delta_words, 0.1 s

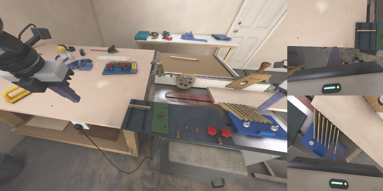R 609 381 308, 0 100 0, 93 0 38, 9. L -260 263 255, 0 95 31, 100 0 0, 0. Base. Head 0 44. Camera 1376, 0 69 72, 100 0 0

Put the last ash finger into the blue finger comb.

R left 45 up 13 away 3 ccw 4 open 3 L left 1 open 1 B500500500 E500500
